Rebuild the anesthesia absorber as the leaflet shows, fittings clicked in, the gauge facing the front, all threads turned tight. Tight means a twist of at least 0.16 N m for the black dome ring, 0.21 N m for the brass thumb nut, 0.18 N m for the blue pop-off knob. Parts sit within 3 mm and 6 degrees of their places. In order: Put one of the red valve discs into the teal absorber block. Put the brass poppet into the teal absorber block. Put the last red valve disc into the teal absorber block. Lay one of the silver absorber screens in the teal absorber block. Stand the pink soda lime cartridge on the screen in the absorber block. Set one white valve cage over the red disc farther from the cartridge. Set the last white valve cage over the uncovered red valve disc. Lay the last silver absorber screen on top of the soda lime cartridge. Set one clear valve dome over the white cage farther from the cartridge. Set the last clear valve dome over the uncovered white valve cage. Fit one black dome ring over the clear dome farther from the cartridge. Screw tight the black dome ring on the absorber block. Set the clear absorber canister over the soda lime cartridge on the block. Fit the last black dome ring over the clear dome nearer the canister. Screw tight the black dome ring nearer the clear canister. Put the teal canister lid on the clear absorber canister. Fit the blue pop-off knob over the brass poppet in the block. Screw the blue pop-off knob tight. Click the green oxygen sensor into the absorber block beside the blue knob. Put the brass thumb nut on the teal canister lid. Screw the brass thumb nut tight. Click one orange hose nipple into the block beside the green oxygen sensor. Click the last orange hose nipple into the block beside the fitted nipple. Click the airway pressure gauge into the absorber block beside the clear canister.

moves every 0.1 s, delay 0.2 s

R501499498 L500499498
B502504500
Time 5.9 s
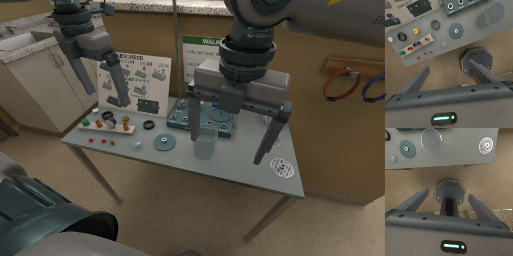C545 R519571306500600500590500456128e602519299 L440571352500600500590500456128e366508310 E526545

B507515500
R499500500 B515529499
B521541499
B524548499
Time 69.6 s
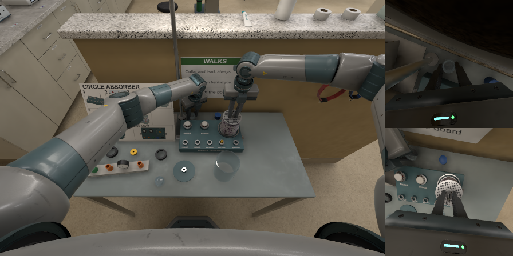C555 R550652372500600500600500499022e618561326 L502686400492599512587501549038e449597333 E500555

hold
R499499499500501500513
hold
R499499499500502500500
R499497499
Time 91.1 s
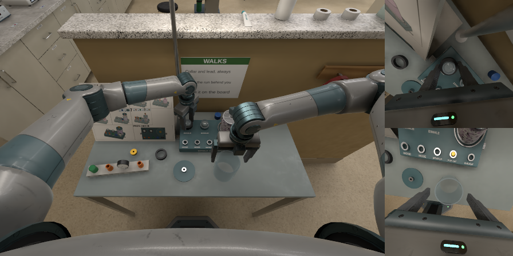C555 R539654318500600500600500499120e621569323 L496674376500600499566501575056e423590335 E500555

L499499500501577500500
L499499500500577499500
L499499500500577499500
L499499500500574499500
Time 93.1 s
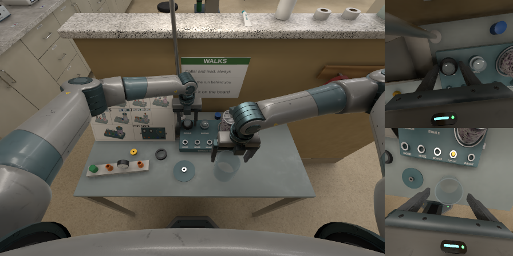C555 R539654318500600500600500499120e621569323 L496674376499600500599501513066e424586337 E500555

L499499498500423500500
L499499499500423501500
L500499499500423501500
L500499499500423501500
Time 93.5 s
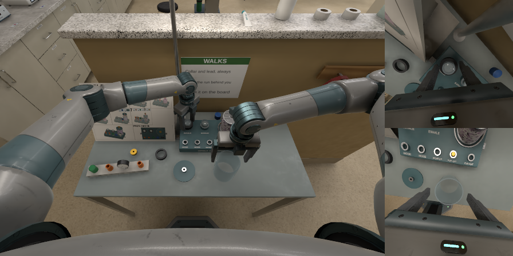C555 R539654318500600500600500499120e621569323 L496674376500600499555501583066e423591335 E500555

L500499499501423500500
L499499499501423500500
L499500498501423500500e503520491
L499499499500427500487
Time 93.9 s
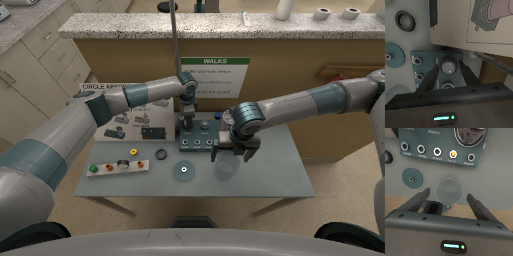C555 R539654318500600500600500499120e621569323 L496674376500600499473501596066e424595333 E500555

L499500499500447500500
L498499499500474500500
L499499498500513500500
L499499498500544500500
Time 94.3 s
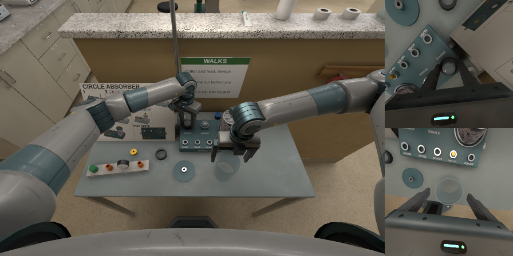C555 R539654318500600500600500499120e621569323 L496674376500600500416501554056e424601330 E500555

L499499498500564500496
L499499498500573500500
L499499499500576500500
L499499499500577500500
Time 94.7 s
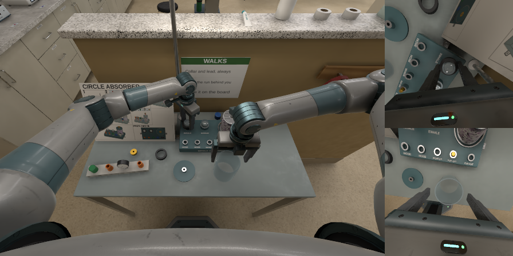C555 R539654318500600500600500499120e621569323 L496674376500600499447500585056e424598331 E500555

L499499499500577500500
L499499499500577500500
L499499499500577500500
L499499499500577499500
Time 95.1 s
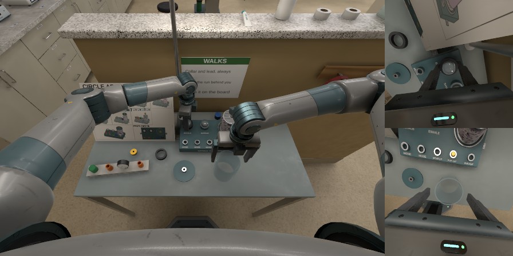C555 R539654318500600500600500499120e621569323 L496674376499600500529501596056e423593334 E500555

L499499499500577499500
L499499500500577499500
L499499500501577500500
L499499500501577499500
